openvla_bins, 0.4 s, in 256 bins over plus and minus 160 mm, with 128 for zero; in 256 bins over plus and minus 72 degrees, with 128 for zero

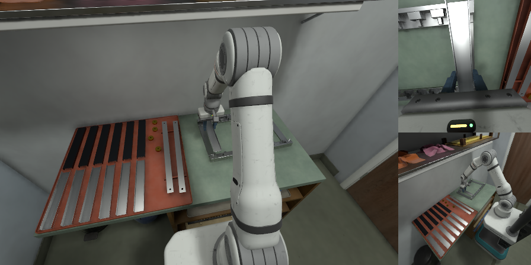R 51 -26 871, -2 64 77, -97 17 -16, 37. Base. Camera 1519, 0 -69 -73

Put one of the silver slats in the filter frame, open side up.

137 123 135 128 128 128 0 128 128 128
